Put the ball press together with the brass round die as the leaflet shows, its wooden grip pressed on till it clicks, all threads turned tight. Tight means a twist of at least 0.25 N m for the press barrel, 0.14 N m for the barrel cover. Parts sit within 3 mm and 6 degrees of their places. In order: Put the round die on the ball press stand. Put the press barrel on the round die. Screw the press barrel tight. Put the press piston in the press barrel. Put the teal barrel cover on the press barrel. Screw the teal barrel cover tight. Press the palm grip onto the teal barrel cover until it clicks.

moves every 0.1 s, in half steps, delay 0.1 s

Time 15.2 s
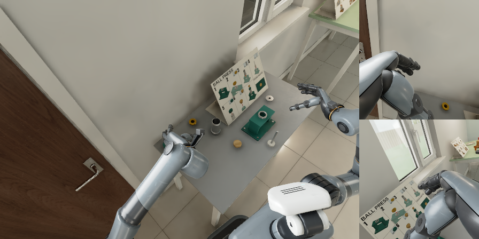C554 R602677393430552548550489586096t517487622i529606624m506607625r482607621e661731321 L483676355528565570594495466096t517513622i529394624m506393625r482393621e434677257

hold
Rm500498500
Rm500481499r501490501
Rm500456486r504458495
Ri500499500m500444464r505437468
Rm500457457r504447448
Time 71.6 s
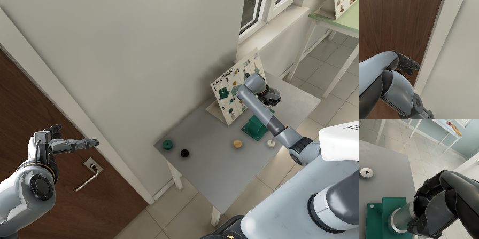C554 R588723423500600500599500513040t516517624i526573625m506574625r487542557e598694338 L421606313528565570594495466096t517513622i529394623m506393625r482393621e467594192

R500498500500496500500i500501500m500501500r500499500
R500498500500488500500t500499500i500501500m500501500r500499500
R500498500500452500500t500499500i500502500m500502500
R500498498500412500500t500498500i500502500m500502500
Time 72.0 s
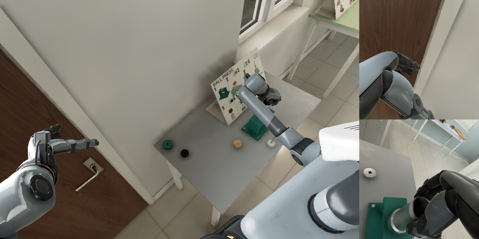C554 R588723423500600501598500522044t516515624i526575625m506577625r487541557e599694337 L421606313528565570594495466096t517513622i529394623m506393625r482393621e467594192

R501500496500394500500t500493499i501508499m500508499r500500504
R501500494500390502500t500491499i501509499m500508499r500499505
R501502496500390502500t500495500i501507500r500498506e609478455
R500502498500390502500t500499500m500502500r500500506
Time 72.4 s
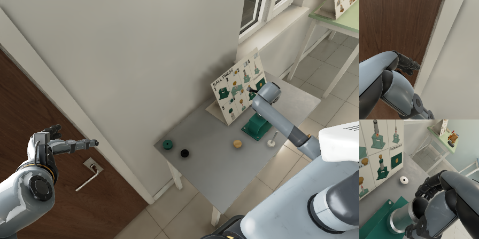C554 R588722423500600500554500584059t516508623i527583624m506584624r487541561e618695327 L421606313528565570594495466096t517513622i529394623m506393625r482393621e467594192

R498502498500390502500r500500505
R500502498500390502500t501502500
R500500498500390502500
R502500498499390504500
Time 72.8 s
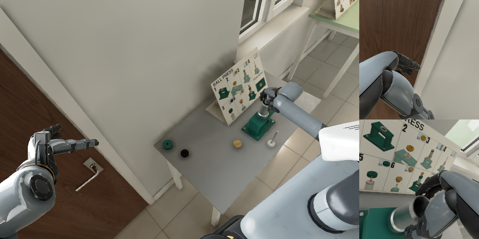C554 R588723423501600500475501597060t517508623i527585625m506585624r487540566e639686323 L421606313528565570594495466096t517513622i529394623m506393625r482393621e467594192

R504500499499390504500
R506500501498390502500e530428563
R504498503500392502500
R500496502499392504500
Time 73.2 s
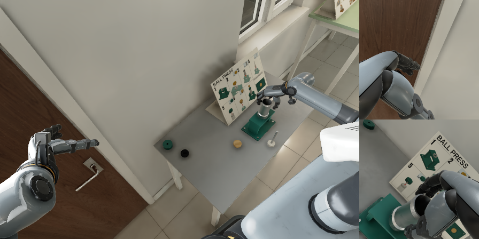C554 R589723422502600500412502547059t517509623i527585625m506585624r487540566e651669333 L421605313528565570594496466096t517513622i529394623m506393625r482393621e467594192

R500496502497390504500
R500496502498388502500
R500498502498390502500
R502498500498390502500
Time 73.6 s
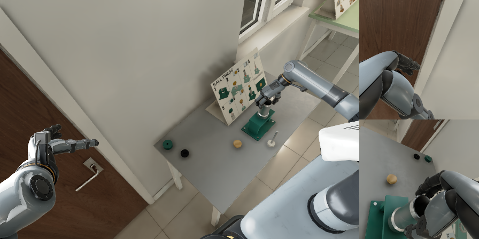C554 R588723423501600501405501468059t517509623i527585625m506585624r487540566e643664350 L421606313528565570594496466096t517513622i529394623m506393625r482393621e467594192

R502498500498390500500
R500496500498398500500
R498496502498436500500e454482535
R500498500498476498500
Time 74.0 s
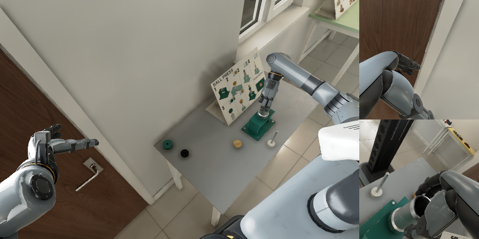C554 R588723423499600500453500412059t517509623i527585625m506585624r487540566e626661364 L421606313528566570594496466096t517513622i529394623m506393625r482393621e467594192

hold
hold
hold
hold
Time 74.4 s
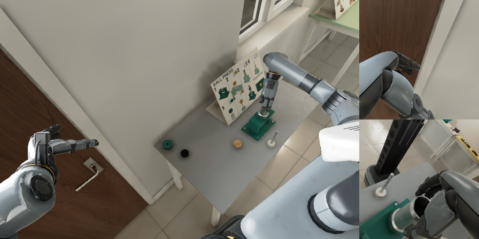C554 R589722423500600500457500410059t517509623i527585625m506585624r487540566e624660366 L421606313528565570594496466096t517513622i529394623m506393625r482393621e467594192

Rt500506500i500495500m500494500
R498500500500502500500t500512500i499489500m500489500e504492501
R500500498500506500500t500512500i499488500m500488500e508488502
R502498498500510500500t500511500i499488500m500488500e510490500
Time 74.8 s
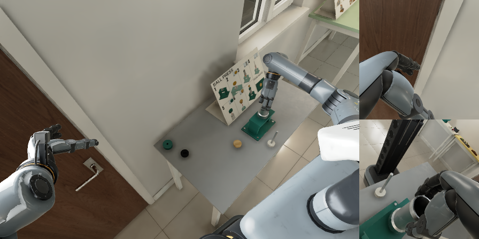C554 R588722423501600500456500410045t517516623i526578625m506578625r487540566e624659366 L421606313528565570594495466096t517513622i529394623m506393625r482393621e467594192

R502500500500522500500t500499500i500499500m500499500e518496493
R500500500500540500500t501512498i500495499m500495498r500500499
R500502500500568500500t503524494i499489497m500489495r500500497
R500502500500592500500t504533491i499485496m500484495
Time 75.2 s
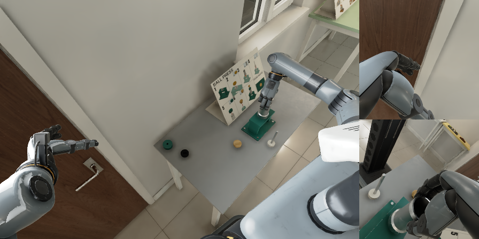C554 R588722422501600500437500423042t516517624i526575625m506576625r487540566e628658364 L421606313528565570594495466096t517513622i529394623m506393625r482393621e467594192

R500500500502602500500r500500497e579508433
R500500500502606500500t503532491i499483496m500482495r500500497
R502500500502606500500
R502502500500604500500r500500497
